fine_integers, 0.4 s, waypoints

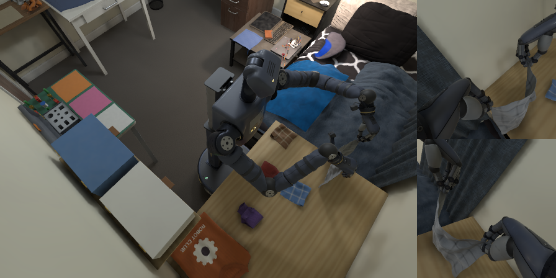R 582 95 250, 19 8 -98, 90 38 21, 0, tips 16 44 123, 21 57 126, 4 55 125, -13 50 122, -27 52 110. L 584 293 254, 8 -32 -95, -89 40 -21, 0, tips 14 -46 124, 22 -51 126, 5 -49 125, -12 -47 122, -27 -49 110. Base. Camera 301 -566 1310, -29 33 -90, 79 62 -3
58198,9451,24954,16668,25129,2651,0,1588,4362,12316,2093,5690,12559,429,5510,12529,-1282,5033,12153,-2734,5209,10962,58369,29287,25412,15989,-25384,4788,0,1365,-4590,12369,2201,-5066,12580,485,-4931,12510,-1237,-4716,12186,-2723,-4855,10954,0,0,0

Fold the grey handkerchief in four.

57221,9326,24465,16721,24985,2682,0,1705,5487,11888,2063,4779,12273,448,5110,12346,-1281,5093,12151,-2719,5277,10961,57359,29468,24887,16258,-25382,4816,0,1907,-7723,10675,1861,-2980,11594,501,-4000,11988,-1236,-4787,12184,-2713,-4896,10952,1,4,-2
